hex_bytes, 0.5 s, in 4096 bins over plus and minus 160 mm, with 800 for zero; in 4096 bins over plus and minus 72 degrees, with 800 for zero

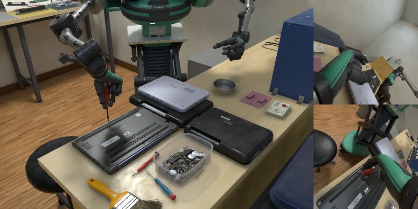R -181 489 831, 0 98 -19, 34 18 92, 10, tips 16 33 124, 24 58 125, 7 57 125, -10 43 56, -22 42 51. L 239 377 1041, -89 2 -46, -46 3 89, 42, tips 15 -18 124, 23 -75 126, 6 -75 125, -10 -40 66, -21 -39 60. Base. Camera 584, -1 51 86, 100 2 0

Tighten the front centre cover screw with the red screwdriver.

80981083A800800800FE78008008008008008008008008008008008008008008008008008008008008008FE800800800800800800800800800800800800800800800800800800
